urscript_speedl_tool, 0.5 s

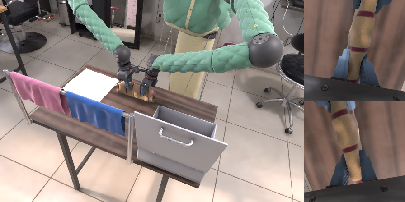R -48 828 968, 22 97 -8, -40 1 -92, 20. L 35 827 933, -21 97 8, 40 1 92, 19. Camera 1653, 7 69 72, 100 -10 0

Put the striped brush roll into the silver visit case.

speedl(in_tool([0.007, 0.001, -0.030, 0.00, 0.00, 0.00]), a=5) # right
rq_move(212) # right
speedl(in_tool([0.007, -0.001, -0.031, 0.00, 0.00, 0.01]), a=5) # left
rq_move(214) # left
